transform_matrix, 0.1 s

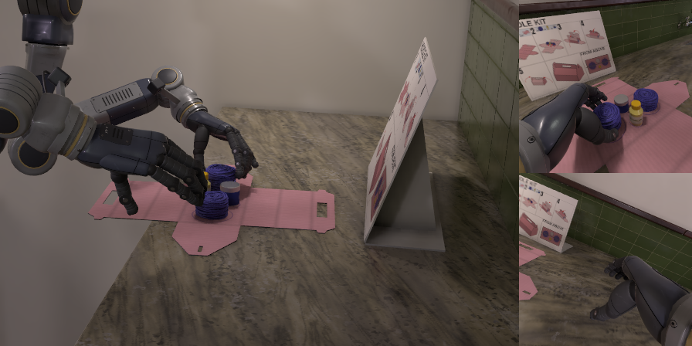R 423 -351 1079, 32 34 -88, 94 0 34, 81, tips 15 -1 125, 21 95 126, 4 95 126, -12 95 122, -27 96 107. L 430 132 952, 15 -55 -83, -93 21 -30, 60, tips 16 -12 125, 21 -93 127, 4 -81 126, -12 -84 122, -28 -104 102. Base. Camera 643 -1388 1470, -8 94 -32, 99 10 4
right matrix: -0.121 0.939 0.321 0.423 0.940 0.005 0.340 -0.351 0.318 0.343 -0.884 1.079; gripper: 0.081; thumb: 0.015 -0.001 0.125; index: 0.021 0.095 0.126; middle: 0.004 0.095 0.126; ring: -0.012 0.095 0.122; little: -0.027 0.096 0.107
left matrix: -0.333 -0.931 0.146 0.430 -0.812 0.205 -0.546 0.132 0.478 -0.300 -0.825 0.952; gripper: 0.060; thumb: 0.016 -0.012 0.125; index: 0.021 -0.093 0.127; middle: 0.004 -0.081 0.126; ring: -0.012 -0.084 0.122; little: -0.028 -0.104 0.102
base: 0.000 0.000 0.000

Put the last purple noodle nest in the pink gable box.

right matrix: -0.121 0.939 0.321 0.423 0.941 0.005 0.339 -0.351 0.317 0.343 -0.884 1.080; thumb: 0.014 -0.002 0.125; index: 0.021 0.095 0.125; little: -0.028 0.096 0.106
left matrix: -0.333 -0.932 0.145 0.429 -0.814 0.206 -0.544 0.132 0.477 -0.299 -0.827 0.940; gripper: 0.045; thumb: 0.015 -0.022 0.124; middle: 0.004 -0.071 0.124; ring: -0.012 -0.083 0.122
